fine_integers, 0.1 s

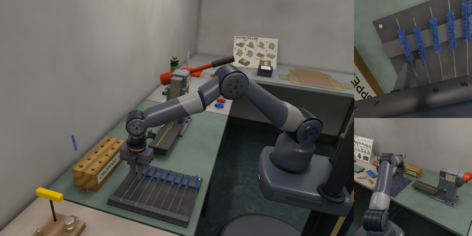R 629 266 23, 1 0 -100, -100 4 -1, 15. Base. Camera 330 963 660, 20 -87 -46, -96 -26 6
62884,26645,2287,-21764,22600,-49,1469,0,0,0

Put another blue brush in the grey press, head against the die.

62875,26638,2262,-21771,22606,-48,0,1,11,4
